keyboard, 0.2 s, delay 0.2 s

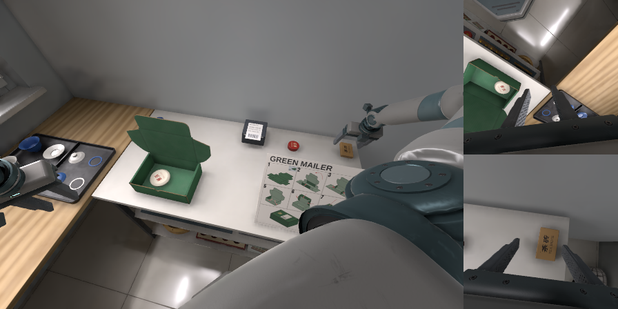R 570 718 635, 8 94 32, 97 0 -24, 101. L -460 489 227, -14 97 22, -84 0 -54, 50. Base. Head -33 52. Camera 785, 0 78 62, 100 0 0

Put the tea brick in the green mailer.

-
